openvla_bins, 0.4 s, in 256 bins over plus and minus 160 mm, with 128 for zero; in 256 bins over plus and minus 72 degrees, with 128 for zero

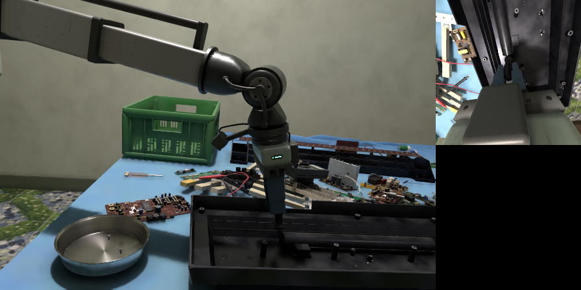R 107 109 592, 13 95 27, 6 26 -96, 18. Camera 342, 8 -96 -26

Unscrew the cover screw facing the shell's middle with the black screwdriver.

139 97 119 127 127 139 26
